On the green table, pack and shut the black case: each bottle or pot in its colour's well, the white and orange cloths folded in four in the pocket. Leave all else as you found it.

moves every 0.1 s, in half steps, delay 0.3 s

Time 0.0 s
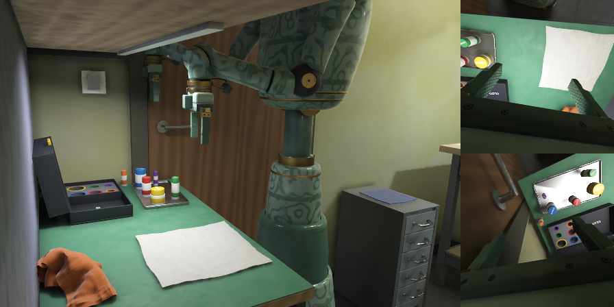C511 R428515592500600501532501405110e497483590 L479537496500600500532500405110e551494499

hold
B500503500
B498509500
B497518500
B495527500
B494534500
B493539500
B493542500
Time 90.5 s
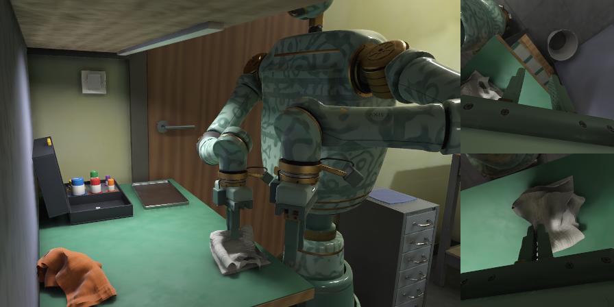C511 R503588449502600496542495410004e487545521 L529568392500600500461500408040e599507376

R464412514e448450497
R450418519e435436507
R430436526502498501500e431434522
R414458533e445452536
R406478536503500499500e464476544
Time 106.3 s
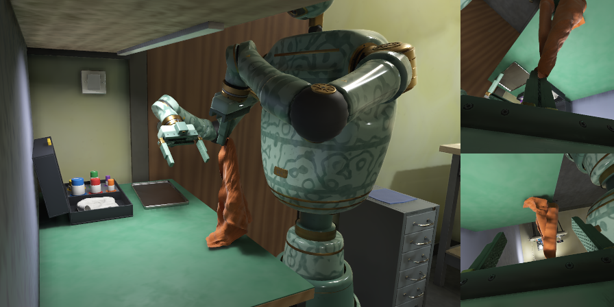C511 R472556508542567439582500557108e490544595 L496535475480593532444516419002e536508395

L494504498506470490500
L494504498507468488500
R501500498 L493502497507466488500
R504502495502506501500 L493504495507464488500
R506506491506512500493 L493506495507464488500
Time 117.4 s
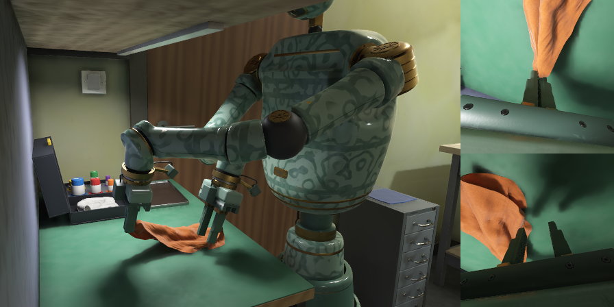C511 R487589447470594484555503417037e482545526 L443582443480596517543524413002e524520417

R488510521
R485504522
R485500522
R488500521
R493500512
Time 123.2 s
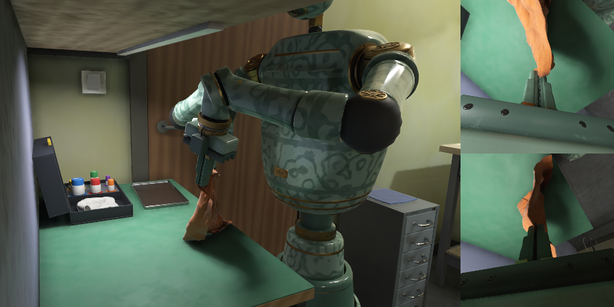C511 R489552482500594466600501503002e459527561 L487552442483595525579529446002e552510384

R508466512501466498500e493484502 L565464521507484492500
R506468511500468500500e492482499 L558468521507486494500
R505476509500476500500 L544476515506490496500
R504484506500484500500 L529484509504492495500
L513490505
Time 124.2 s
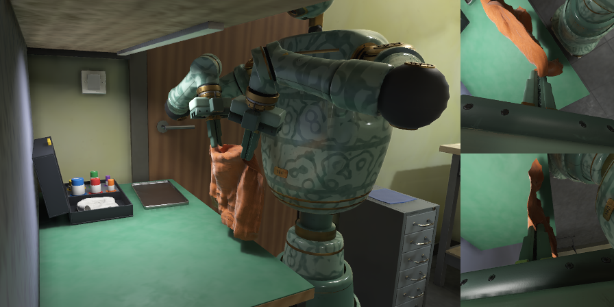C511 R491540487516594469589500545002e455519562 L510539450484594530590526465002e563500377

hold
R499498502 L501500498
R498498506 L504500495
R496500509500498500500 L506498491
R496500511 L506498490
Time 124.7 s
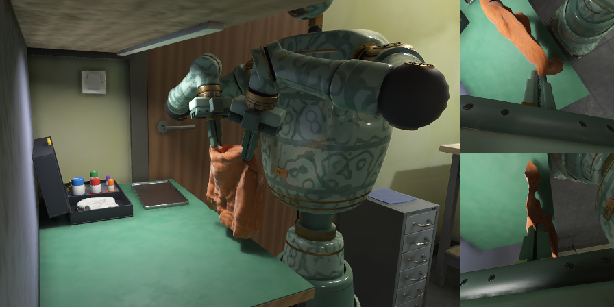C511 R491540486516594469589500545002e455519562 L510539450484594530590526465002e563500377

R496498511 L506500490
R496500511 L506500490
R496500511 L506500490
R496500509 L506498491
R496500511 L506498491
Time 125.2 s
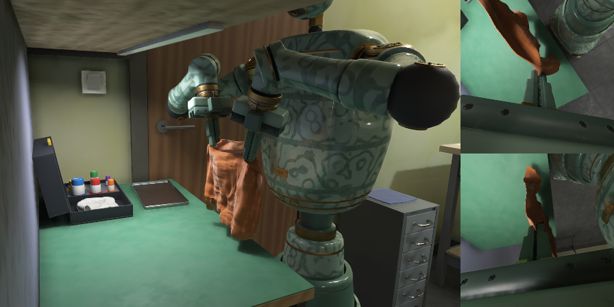C511 R490539489516594469589500546002e455518565 L511539447484594530590526465002e566499376

R501498498 L499500502
hold
R501500498
hold
hold
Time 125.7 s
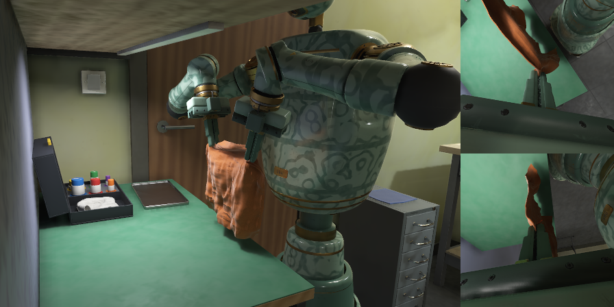C511 R489539490516594469589500546002e456518568 L512539446484594530590526465002e568499376

hold
hold
hold
hold
hold
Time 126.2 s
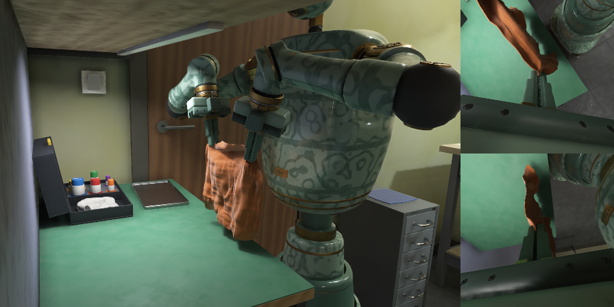C511 R489540490516594469589500546002e456518567 L512539446484594530590526465002e568499376

hold
hold
hold
hold
hold
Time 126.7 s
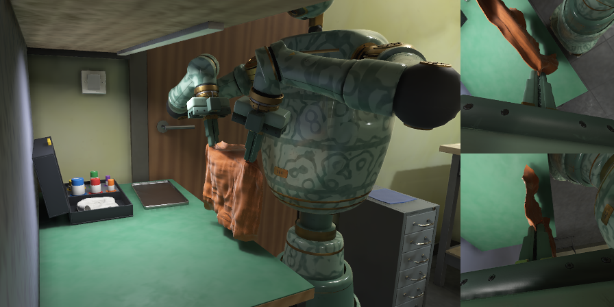C511 R489540490516594469589500546002e456518567 L512539446484594530590526465002e568499376

hold
hold
hold
hold
hold
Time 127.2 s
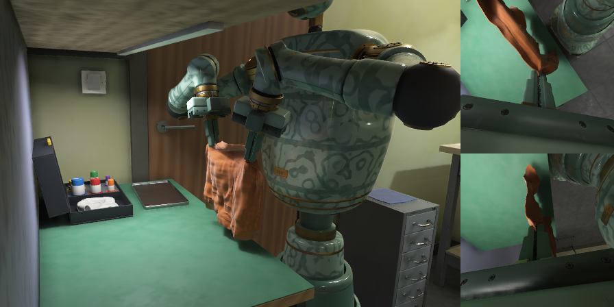C511 R489540490516594469589500546002e456518567 L512539446484594530590526465002e568499376

R502516501504500501500 L500516500498500499500
R498538499507500503500 L498538499494498498500
R488562493509500506500 L489562496491496494500
R475578486512500507500e521546489 L477580489488496493500
R455580478513500510500 L455580478486496492500
R439574470513500510500 L437574469486498492500
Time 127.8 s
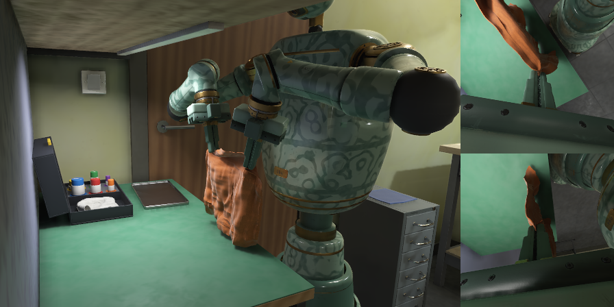C511 R489545489515595473589499546002e456520567 L511545446485595528591524465002e567501376

R427562463513500510500 L427562463485500494500
R423554461513500510500 L424554459485500494500
R421542460512500509500e506512451 L424542459487498495500
R421532460510500508500e507510449 L424534459489498496500
R424524459508500507500 L424526459489500496500
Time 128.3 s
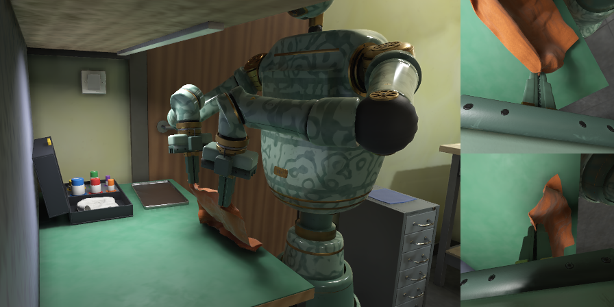C511 R474565482508599486589499546002e461529560 L496565438493599515593512465002e557510382

R422520459508500507500 L423520461489500496500
R423516461508500507500 L425516462490500498500
R428514463508500507500 L428514463490500498500
R443510471506500507500 L444512472493500497500
R460506480505500504500 L460508480494500498500
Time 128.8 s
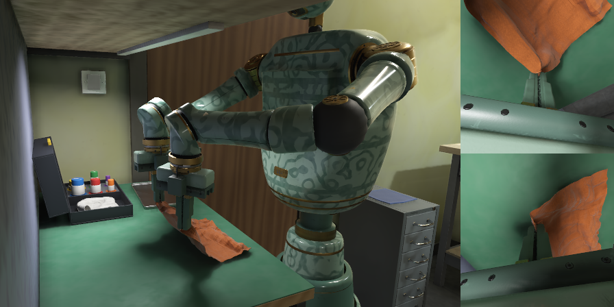C511 R453574471503600496589499545002e462530545 L475574428498600505593504464002e542512392

R480502490 L480502490496500500500
R493498497
hold
hold
L500498500
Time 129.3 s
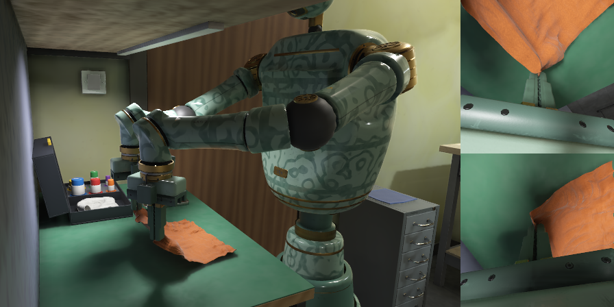C511 R442577465500600501589499545002e463527534 L464577422500600500593500464002e533512400

hold
R507498503 L507496505500502500500
R515498510 L520492514500504500500
R529498520 L537488527500508500500
R544496530500498500500 L555484541500512500500e527504476
R557500540499496502500 L568488550497512501500
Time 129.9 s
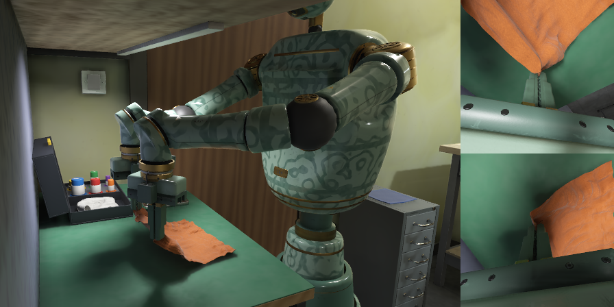C511 R442577465500600500589500545002e463527534 L464576422499600500593501463002e533512400

R564506544499494504500e505526553 L577498556497512503500
R566514545496492505500 L579510557497508503500
R565520543495490507500 L577524551496502505500
R565524543494488509500 L577532550493500508500
R565526543494486510500 L575538549492500510500
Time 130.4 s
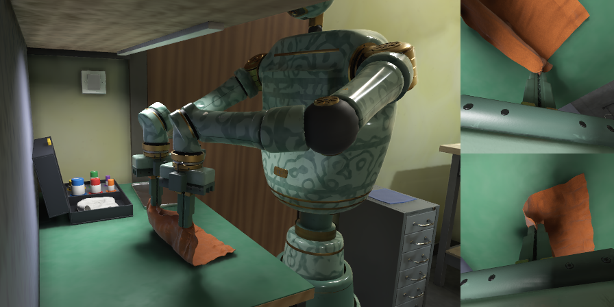C511 R454577474497600499588503548002e462531546 L479574433497600498589502454002e541513393

R549536534496488509500 L558544538494500509500
R524550516498492506500 L529556518
R502552501 L506556500499500502500
R491542494 L494544493
R496524499499500502530 L497524497497500501531
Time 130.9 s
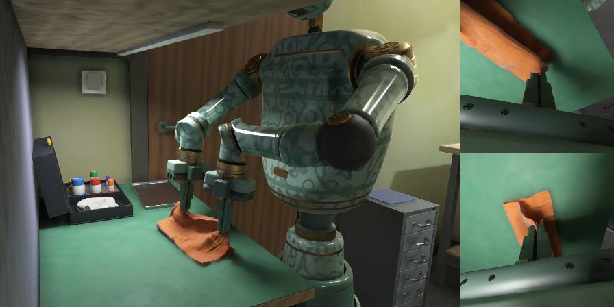C511 R471584485490599493582513556002e467539559 L499583446489599493588506454002e547520392

R510506508e513510511 L510506508
R518482514498500499538 L519480512500500500532
R515454512 L518450509
R508444507500510500500 L516438498501510498500
R499452502501524498500 L516444481499526497500
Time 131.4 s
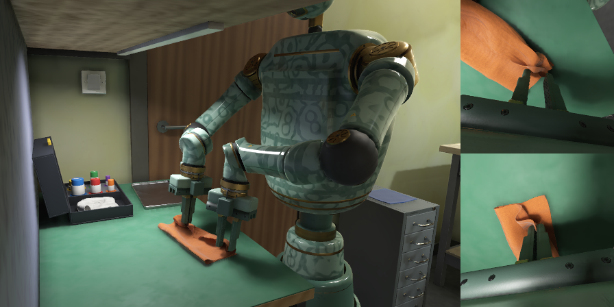C511 R472593485489599493581514557002e472543561 L500593447488599492588507454033e549526394

R494468498500534496500 L518458466500534496500
R493484497500536494500 L520474460500538496500
R491494496500536494500 L520484460500538496500
R491498496500536496500 L517488462500536496500
R489500496500536496500 L517488462500536496500
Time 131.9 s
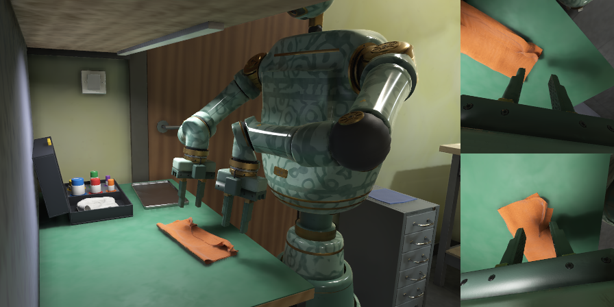C511 R473582487489599493589513543040e468539561 L505580444489599494580505440039e552517388

R488500497500538496500 L518488460497538497500
R490500498500538496500 L518488460497538497500
R491500496500536496500e500502496 L517488462500538496500
R491498496500536496500e502502494 L517488462500538496500
R491500496500538496500 L518488460498538495500
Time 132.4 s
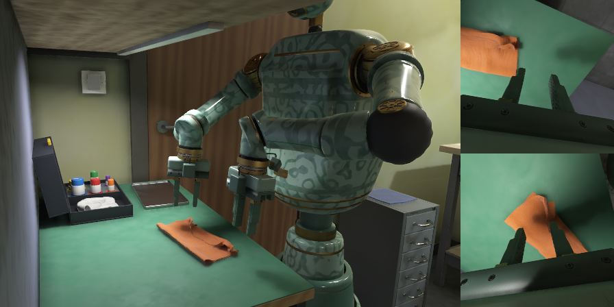C511 R470581486492600496599508510040e466537559 L510576433491600497554502416039e563513381

R491500496498536495500 L518488460497538497500
R491500496498536495500 L520490460499538497500
R491498496500536496500 L520490460500538496500
R491498496500538496500 L518488460500538496500
R491500496500536496500 L518486460500538496500
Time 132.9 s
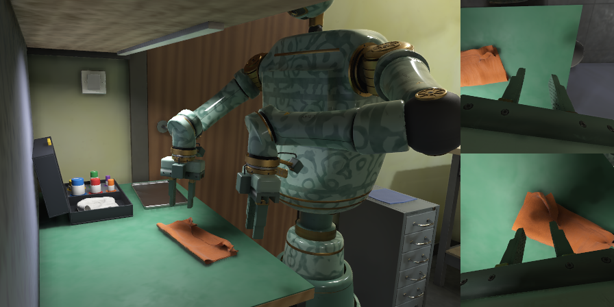C511 R467581485496600498597503474040e466536557 L514573422494600499520500402039e573508377

R489500496500536496500 L518488460498538495500
R489500496500536496500 L518490460497536497500
R491500496498536495500 L516490463499534497500
R491504496498536495500 L516490470499530497500
R491514496500534496500e508510497 L511492478499522497500
